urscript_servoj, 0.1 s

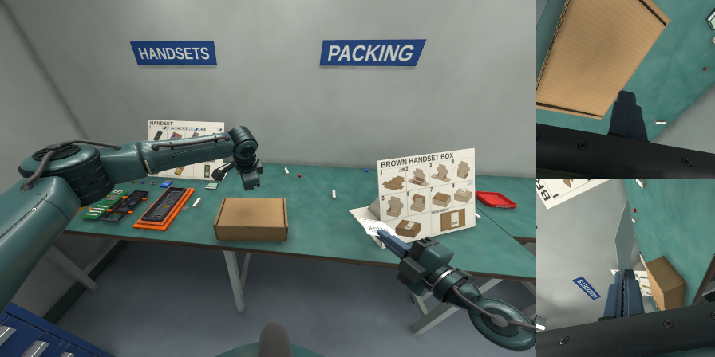R joints 35 92 -80 133 -65 -35 50, 420 -283 166, 92 36 -17, -20 5 -98, 0. L joints 92 21 -94 79 73 -76 -9, 601 78 181, 38 0 -92, 87 34 36, 0. Torso joints 362. Base. Camera 118 3 548, 82 2 -57, 3 -100 0
servoj([0.6120, 1.5981, -1.3907, 2.3156, -1.1401, -0.6184, 0.8772]) # right
rq_move(254) # right
servoj([1.6140, 0.3649, -1.6487, 1.3809, 1.2804, -1.3187, -0.1615]) # left
rq_move(255) # left
set_torso([0.362])
set_base([0.000, 0.000, 0.0000])

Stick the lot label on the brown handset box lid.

servoj([0.6555, 1.3929, -1.3483, 2.3161, -0.8363, -0.6274, 0.5188]) # right
rq_move(255) # right
